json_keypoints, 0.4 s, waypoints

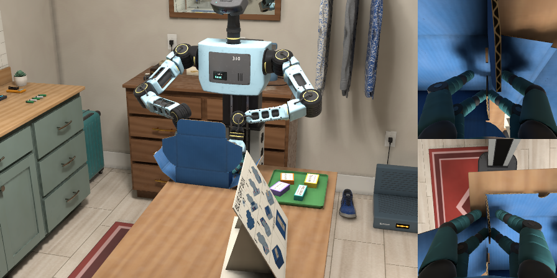R 401 -100 929, -31 -1 -95, -4 100 0, 22, tips 18 -17 131, 19 21 130, -19 9 130, -19 -3 130. L 459 124 902, 36 1 -93, -2 100 0, 44, tips 18 30 131, 19 -30 131, -19 -7 127, -19 7 127. Base. Camera 2436 726 1842, -88 -31 -36, -33 94 -1
{"right": {"points": [437.8, -98.5, 1043.0, 401.7, -120.2, 928.7, 400.2, -78.8, 928.8], "thumb": [18.4, -17.0, 131.1], "index": [18.6, 20.7, 130.1], "middle": [-18.6, 8.6, 130.0], "ring": [-18.6, -3.3, 130.1]}, "left": {"points": [415.1, 122.9, 1013.5, 458.1, 155.9, 901.8, 459.6, 92.3, 901.7], "thumb": [18.5, 30.0, 131.0], "index": [18.6, -29.8, 130.9], "middle": [-18.6, -6.6, 126.5], "ring": [-18.6, 6.8, 126.9]}, "base": [0.0, 0.0, 0.000]}

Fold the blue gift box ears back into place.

{"right": {"points": [437.8, -98.1, 1019.2, 425.5, -119.5, 899.9, 424.2, -77.8, 899.9], "thumb": [18.4, -16.9, 131.1], "index": [18.6, 20.6, 130.1], "middle": [-18.6, -33.6, 92.7], "ring": [-18.6, 36.9, 91.8]}, "left": {"points": [416.3, 122.9, 1011.5, 458.5, 156.1, 899.6, 459.9, 92.2, 899.4], "thumb": [18.5, 30.2, 131.0], "index": [18.6, -29.4, 130.8], "middle": [-18.6, 9.3, 117.4], "ring": [-18.6, -9.5, 117.8]}, "base": [0.1, 0.0, 0.000]}
